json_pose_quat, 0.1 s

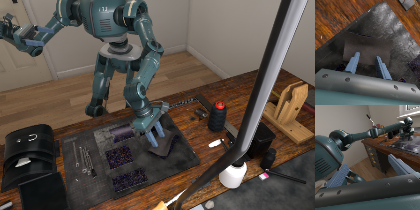R 391 -90 260, -34 93 -17, 94 33 -9, 110. L 606 540 28, 6 40 -91, 99 -13 0, 44. Camera 1104 742 649, -71 -28 -64, -36 93 -2
{"right": {"position": [0.391, -0.090, 0.260], "rotation": [0.545, -0.468, -0.605, -0.344], "gripper": 0.110}, "left": {"position": [0.606, 0.540, 0.028], "rotation": [0.136, -0.735, -0.645, -0.158], "gripper": 0.044}}

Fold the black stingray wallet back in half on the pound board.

{"right": {"position": [0.393, -0.088, 0.259], "rotation": [0.545, -0.469, -0.604, -0.343]}, "left": {"position": [0.607, 0.539, 0.027], "rotation": [0.136, -0.736, -0.645, -0.155]}}
